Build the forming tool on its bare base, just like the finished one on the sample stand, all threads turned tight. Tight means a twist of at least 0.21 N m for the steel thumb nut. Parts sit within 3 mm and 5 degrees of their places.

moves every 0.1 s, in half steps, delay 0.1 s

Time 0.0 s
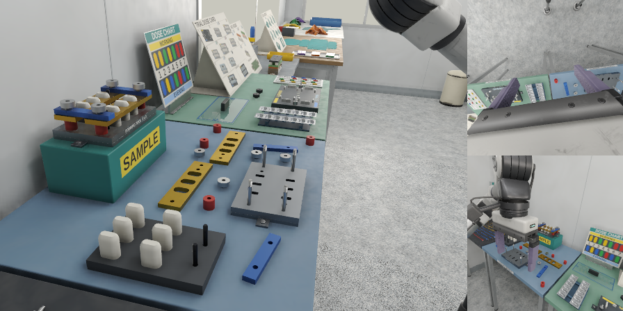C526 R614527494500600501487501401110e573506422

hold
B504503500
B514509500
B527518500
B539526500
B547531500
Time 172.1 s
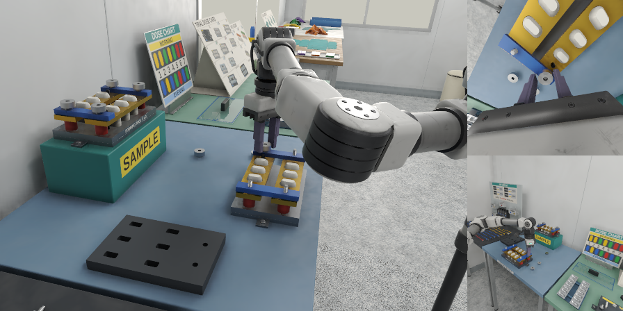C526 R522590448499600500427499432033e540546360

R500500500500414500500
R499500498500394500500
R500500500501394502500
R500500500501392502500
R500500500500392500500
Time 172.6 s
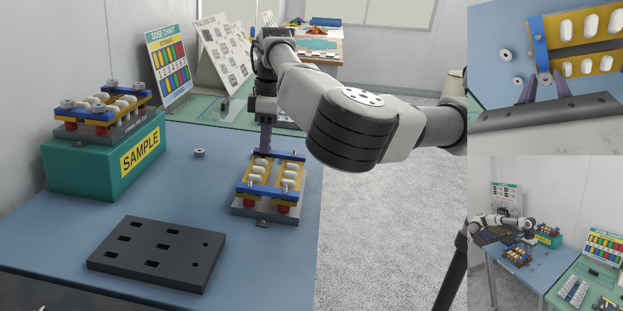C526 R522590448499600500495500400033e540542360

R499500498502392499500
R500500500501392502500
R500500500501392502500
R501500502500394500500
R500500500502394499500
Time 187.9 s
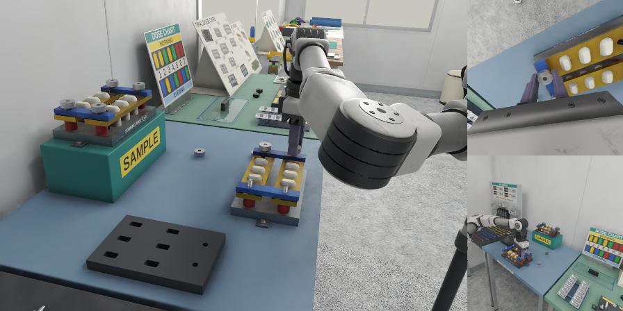C526 R538589444499600501452500412027e544545354

R501500502500610500510
R501500502500570500506
R501500502500528500500
hold
R500500500
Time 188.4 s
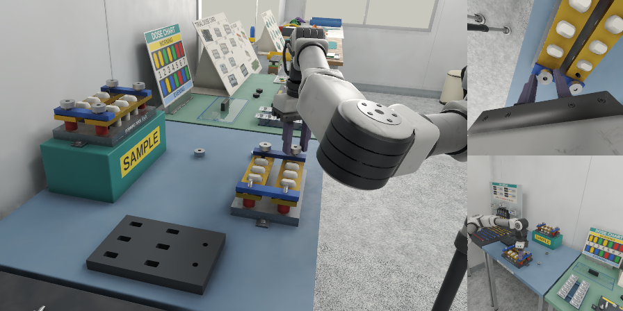C526 R538589445500600500409500458037e544545355

hold
hold
hold
R500500500500454500500
R500500500500406500500
R500500500500384500500
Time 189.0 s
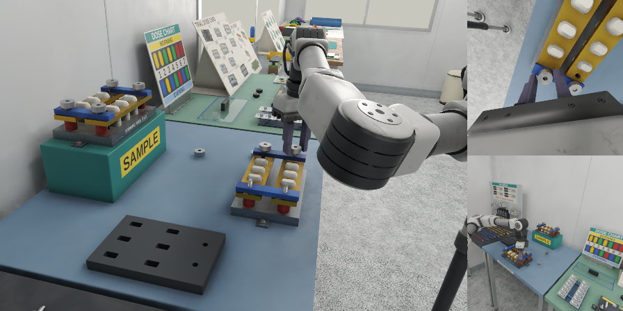C526 R538589445500600500415500447033e544544355

R500500500500384500500
R502500499500384500500
R502500499500384500500
R500500500500384500500
R500500500502384499500
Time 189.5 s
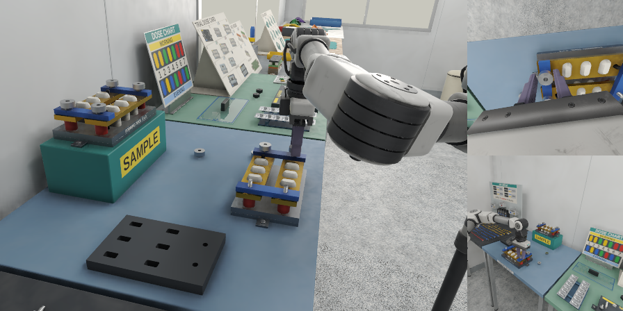C526 R539589445500600500503500400033e546535354

R500500500502384499500
R500500500500384500500e515454499
R500500500500384500500
R500500500500384500500e509476501
R500500500500384500500e502494499
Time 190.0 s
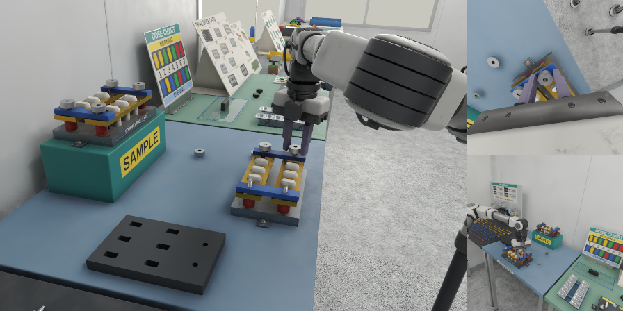C526 R538589445500600501588501452033e549524354

R500500500500384500500e497508499
R500500500500384500500e499506496
R500500500500384500500e501498497
R500500500500384500500e499502498
R500500500500384500500
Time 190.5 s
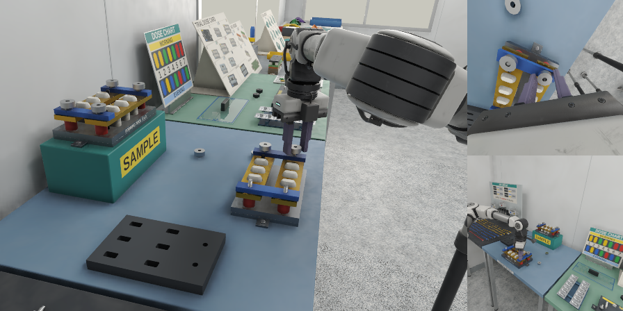C526 R538589444500600501585500552033e549524354

R500500500500384500500e499504498
R500498500500384500500e500500500
R500500500500384500500e497506499
R500500500500382500500e500500500
R500500500500384500500e502496499
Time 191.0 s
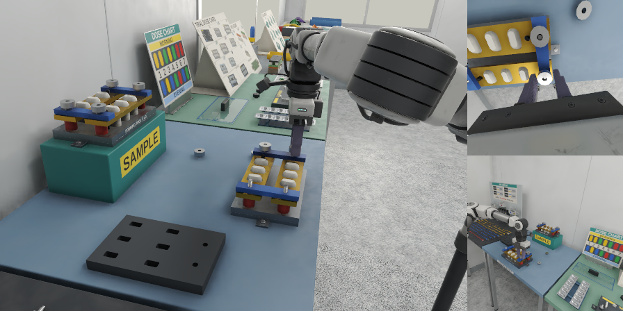C526 R538589444500600501498499600033e550524354

R500500500500384500500e500500500
R500500500500384500500e503492501
R500500500500390500467
R500500500500424500500
R500500500500462500500
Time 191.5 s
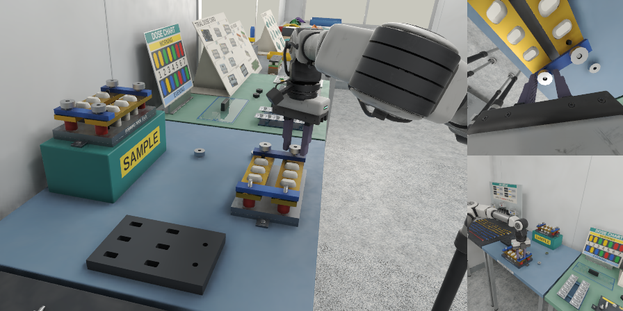C526 R538589444500600501413499549033e550522355

hold
hold
R500500500500500500500
hold
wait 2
R500500500500546500500
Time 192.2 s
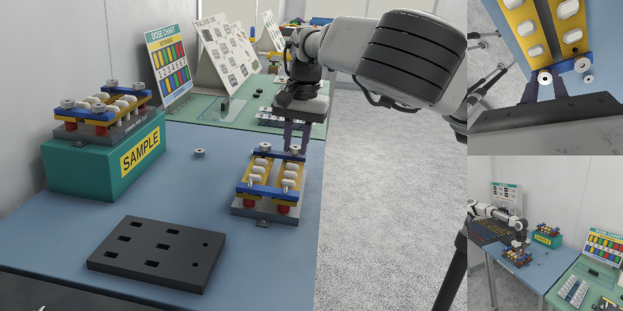C526 R538589445499600501406499534027e551519355

R500500500500592500500e486540494
R500500500500614500500
R500500500500616500500
R500500500500616500500
R498500501500616500500e487544498
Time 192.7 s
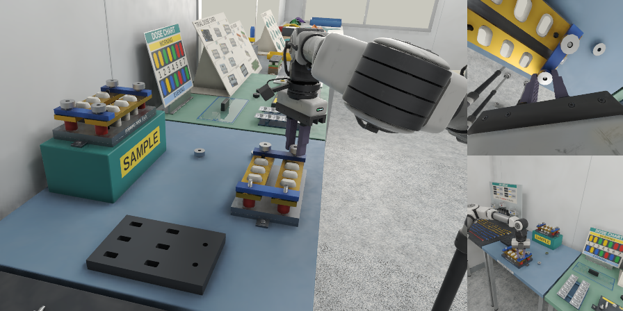C526 R539589444500600501453499588027e548528354

R498500501500616500500
R498500501500618500500
R499500503501618502500
R499500503501616502500e490538503
R499500503500616500500
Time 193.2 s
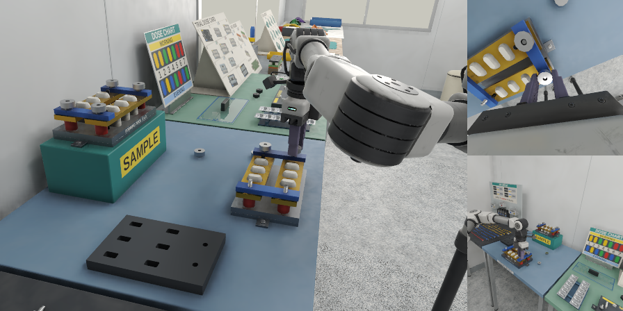C526 R539589444500600500553500585027e546537354

R499500503500616500500
R499500503502616499500
R499500503502616499500e500502500
R499500504500616500500
R501500504500616500500
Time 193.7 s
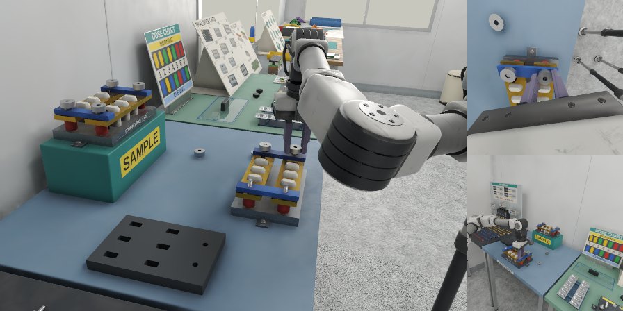C526 R538589444500600500600500497027e544544354

R501500504502618499500e500502500
R501500504502618499500e504484499
R501500504502616499500
R501500502500616500500e497512503
R501500502500616500500e500496500
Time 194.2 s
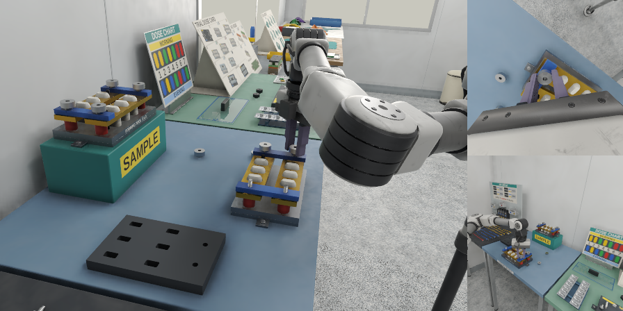C526 R538589444500600500548500412027e544544354

R503500501500616500500
R503500501500616500500e497508505
R503500501499618498500e501490502
R503500501499618498500e501490497
R503500501500610500510
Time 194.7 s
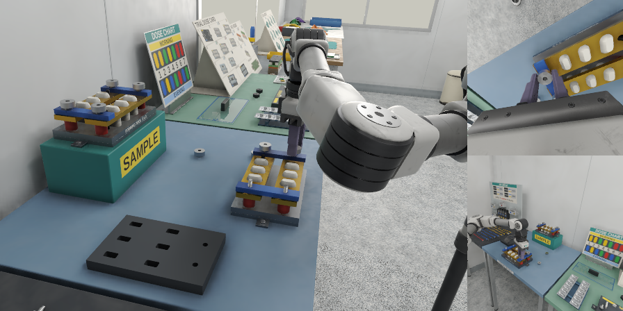C526 R538590444500600500448500415027e544545355

R502500499500570500506
hold
R500500500500504500500
hold
R500500500
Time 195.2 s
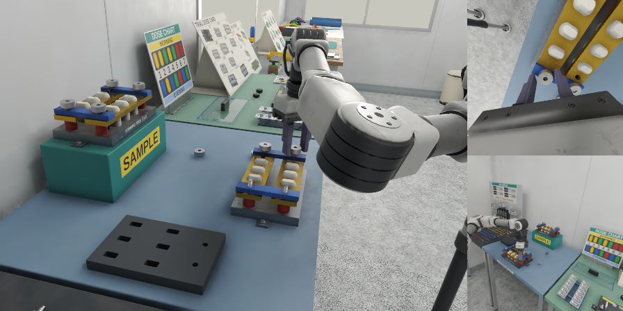C526 R538590444500600500412500453036e544546355

hold
hold
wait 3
R500500500500454500500
R500500500500408500500
R500500500500386500500
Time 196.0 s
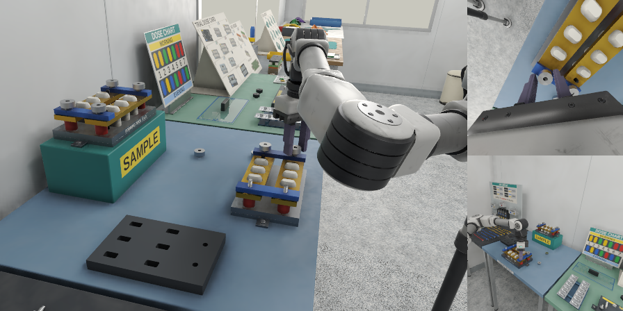C526 R538590444500600500424500435033e544545355

R500500500500384500500
R500500500500384500500
R500500500502384499500
R500500500502384499500
R500500500500384500500
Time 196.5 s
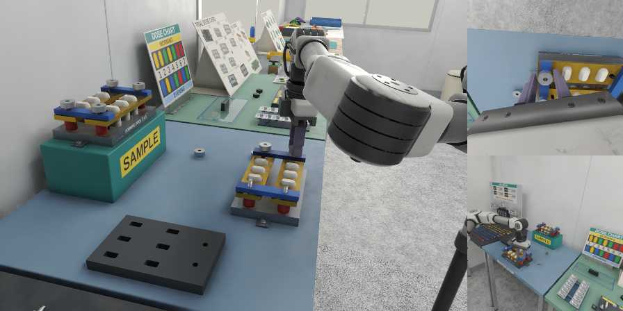C526 R538590444500600501518501402033e546537354

R500498500500382500500e513454502
R500500500500382500500
R500500500500384500500
R500500500500384500500
R500500500502384499500e504492499
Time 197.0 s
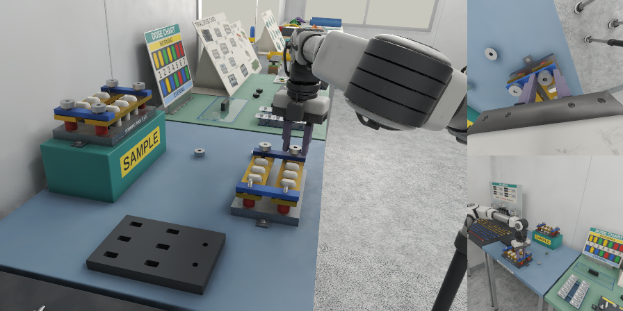C526 R538590444500600500594500467033e549526354

R500500500502384499500
R500500500500384500500e497510497
R500500500500384500500e500502500
R501500502500384500500e498506501
R500500500500384500500e500500500
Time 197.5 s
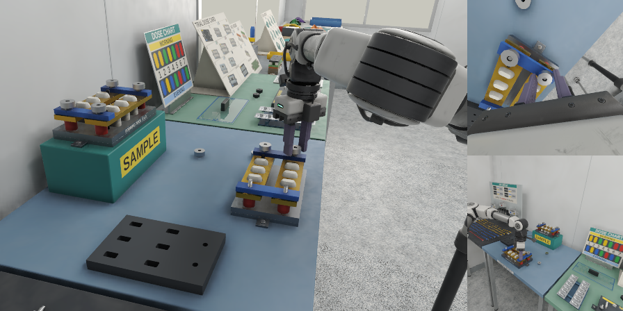C526 R538590444500600501576500565033e550524354

R500500500500384500500e501496502
R500500500500384500500e499502498
R500500500500384500500
R500500500500384500500e498504501
R500498500500384500500e498502501
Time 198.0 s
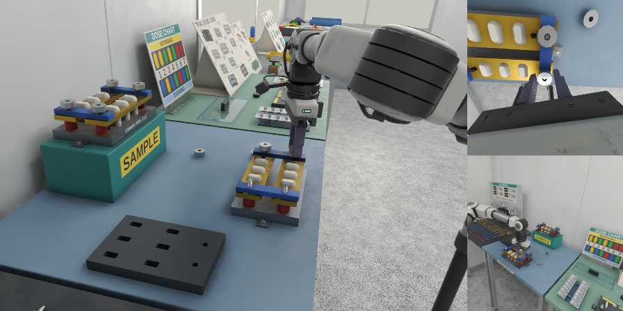C526 R538590444499600501482499598033e550523354

R500500500500384500500e494516500
R500500500500384500500e500500500
R500500500500390500467
R500500500500424500500
R500500500500462500500
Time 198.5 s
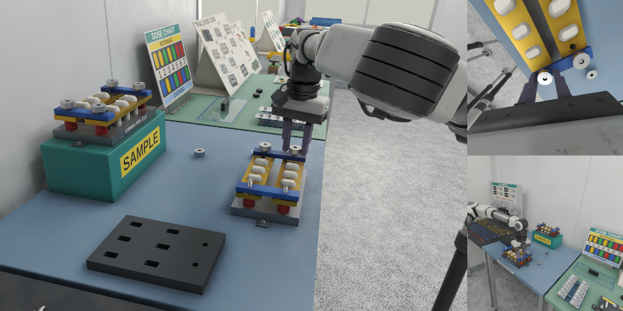C526 R538589444499600500407499538032e550523354

hold
hold
R500500500500500500500
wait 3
R500500500500546500500
R500500500500592500500e486544494
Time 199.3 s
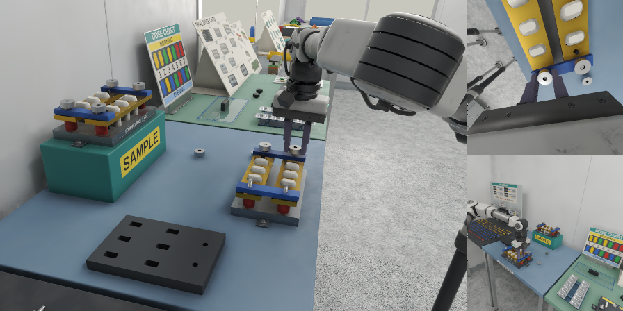C526 R538589444499600500405499531027e551520355

R500500500500614500500
R500500500500616500500
R500500500500616500500
R498500501500616500500
R498500501500616500500e488542502
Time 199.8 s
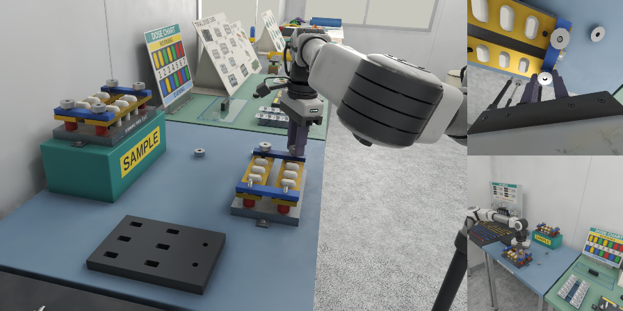C526 R539589444500600501477499597027e548531354

R498500501500616500500
R499500503500616500500
R499500503500616500500
R499500503500618500500
R499500503500618500500e490538503
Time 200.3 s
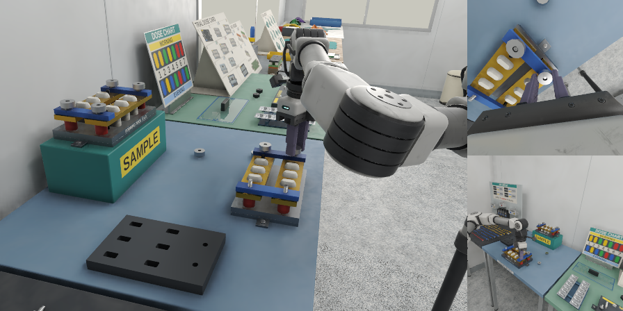C526 R538590444500600500573500569027e545540354

R499500503501616502500e494526502
R499500503502616499500e501496502
R499500503502616499500
R501500502502616499500
R501500502500616500500e500496500
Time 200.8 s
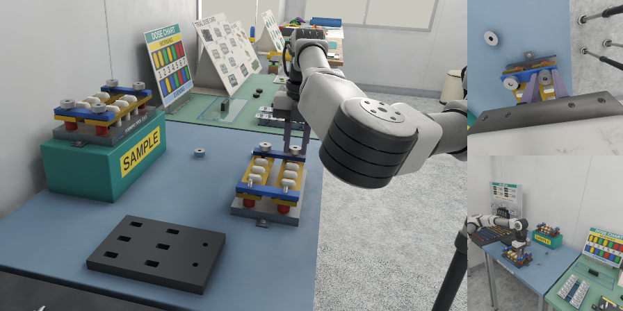C526 R538590444500600500596500471027e544544354

R501500504500616500500e501486497
R501500504500618500500
R501500502500618500500e499502498
R501500502502616499500e503490501
R501500502500616500500
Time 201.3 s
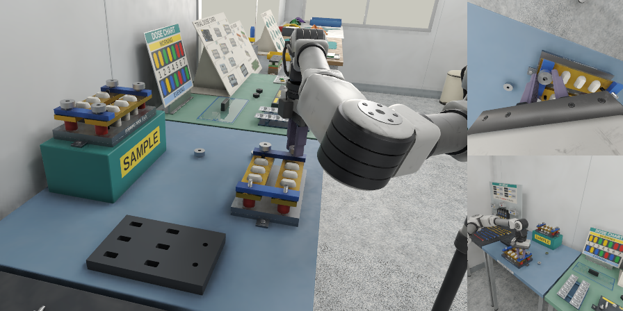C526 R538590444500600500523500403027e544545355

R501500502500616500500e497512503
R503500501500616500500e501494502
R503500501500618500500
R501500502500610500510
R501500502500570500506
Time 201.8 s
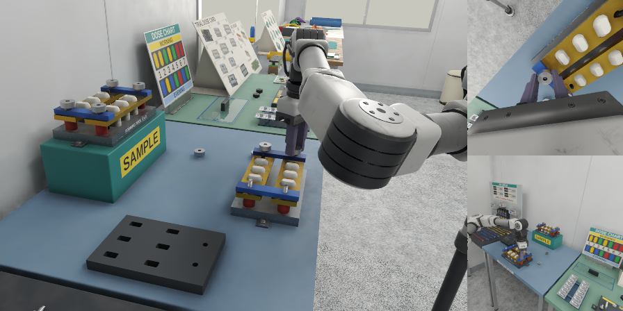C526 R538590444500600500427500431027e544544354

R501500502500528500500
hold
hold
hold
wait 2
R499500498500452500500
